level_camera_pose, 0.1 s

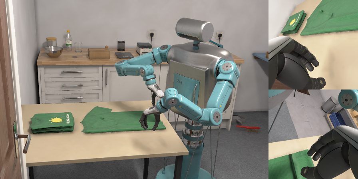R 172 740 1711, -7 100 4, 73 8 -68, 26, tips 15 26 125, 21 68 126, 4 68 126. L 117 734 1423, 0 100 0, 89 0 -45, 27, tips 15 -26 124, 21 -68 125, 4 -68 125. Base. Camera 856, 2 35 94, 100 -5 0
R543685678493600504573508432026t500500500i500500500m500500500 L529684606500600500589500455027t500500500i500500500m500500500 B500500500

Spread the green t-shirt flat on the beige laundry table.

R533684683496600502565505424027 L530683613500600500587500451026i500501500
